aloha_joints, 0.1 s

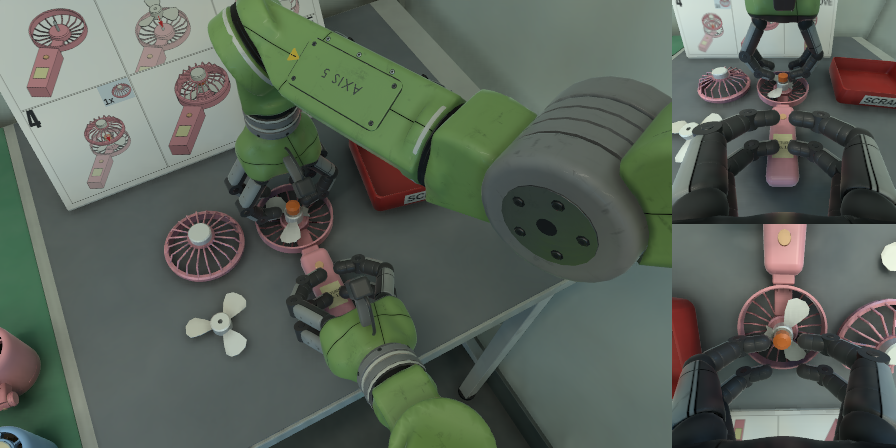R joints -7 14 19 52 147 104 78, 539 -136 28, -1 0 -100, 23 97 0, 26, tips 18 -21 130, 18 21 130, -18 21 130, -18 -21 130. L joints -65 -18 20 67 93 51 -10, 408 -103 44, 86 -26 -44, -29 -96 0, 8, tips 18 12 130, 18 -12 131, -18 -12 131, -18 12 131. Torso joints 839. Base. Camera 187 67 604, 41 -34 -85, -64 -77 -1
[-1.127, -0.316, 0.346, 1.177, 1.621, 0.894, -0.172, 0.06, 0.018, 0.012, 0.130, 0.018, -0.012, 0.131, -0.018, -0.012, 0.131, -0.018, 0.012, 0.131, -0.131, 0.251, 0.328, 0.912, 2.574, 1.811, 1.361, 0.21, 0.018, -0.021, 0.130, 0.018, 0.021, 0.130, -0.018, 0.021, 0.130, -0.018, -0.021, 0.130, 0.839, 0.000, 0.000, 0.000]

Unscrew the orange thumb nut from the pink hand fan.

[-1.127, -0.296, 0.323, 1.151, 1.598, 0.889, -0.137, 0.06, 0.018, 0.011, 0.131, 0.018, -0.011, 0.131, -0.018, -0.012, 0.132, -0.018, 0.023, 0.137, -0.109, 0.239, 0.304, 0.965, 2.566, 1.836, 1.878, 0.14, 0.018, -0.017, 0.130, 0.018, 0.017, 0.130, -0.018, 0.017, 0.130, -0.018, -0.017, 0.130, 0.839, 0.000, 0.000, 0.000]
